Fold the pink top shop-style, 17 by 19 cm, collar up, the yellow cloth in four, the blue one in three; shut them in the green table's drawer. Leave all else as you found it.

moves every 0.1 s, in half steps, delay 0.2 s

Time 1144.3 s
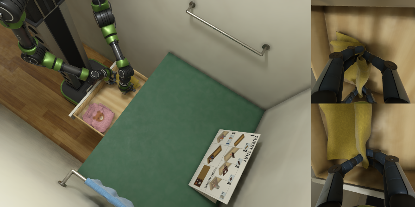C570 R451859419532594511447527420002t500492642i512511645m488511645e354762409 L479859400522596518447527419000t500505641i512493644m488492644e442757472

R496500495
R493502494 L497502499
R493502492
R492502490
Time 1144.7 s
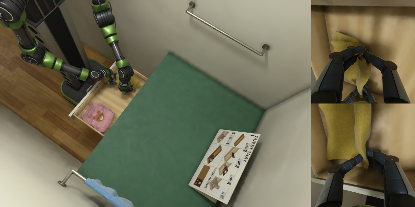C570 R451859418532594511447527420002t500492642i512511645m488511645e354762409 L479859400522596518448528420000t500505641i512493644m488492644e442757471

R492502490 L499500498
L499500498
R496500495t500514493i500486494m500486494 L497500499t500487494i500511496m500512495
R496498495t500504499i500494498m500494498 L497500497t500497499i500503499m500505498
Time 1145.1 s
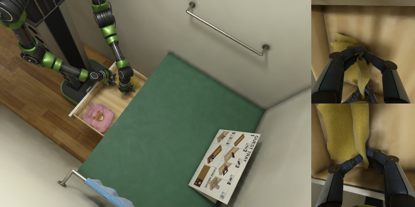C570 R450859417532594511447527420002t500492642i512511645m488511645e354762409 L479859400522596519448528420000t500505641i512493644m488492644e443757471

R496498495t500492503i500504501m500504501 L497498497t500510503i500492501m500494501
R494498496t500487503i500508501m500508501 L496498495t500514504i500489502m500490502
R496498495t500485503i500510501m500511501 L496498495t500517504i500486502m500487502
R497498497m500508501 L494498496t500510502i500491501m500491501
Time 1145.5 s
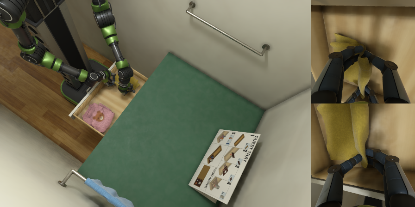C570 R450859416532594511447527420005t500490643i512512646m488512645e353762410 L479859399522596518448528419000t500507642i512492644m488491645e443757470

R497498497t500494501i500506501m500506501 Lt500507501i500493501m500493501
R497498497i500503500 L495496498t500503500m500497500
R496496495t500497500i500503500m500503500 L497496497t500504500i500496500m500496500
Rt500498500 L496496495i500497500
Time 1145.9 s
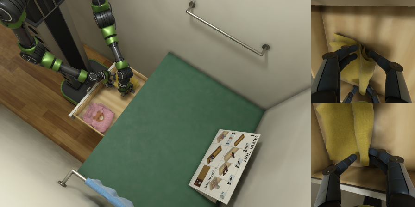C570 R449859415532594511447527420030t500476646i512522647m488522647e353762410 L478859398522596518448528419027t500523646i512479646m488478647e443757469

R497496497t500497500i500504500m500504500 L496498495t500504500i500496500m500496500
R497498497m500503500 L496498495m500497500
R494498496t500498500 L494498496
R494498496 L494496496
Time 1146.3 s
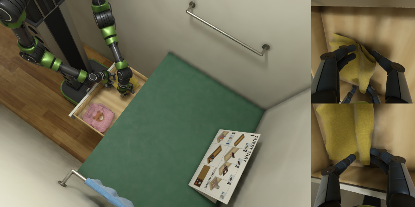C570 R448859414532594511447527420036t500473646i512526647m488526647e353762411 L478859397522596518448528419035t500527646i512475647m488475647e443756469

R493496492 L493494492
R490492487 L490490487
R488488481 L488486481
R485482478 L485482478
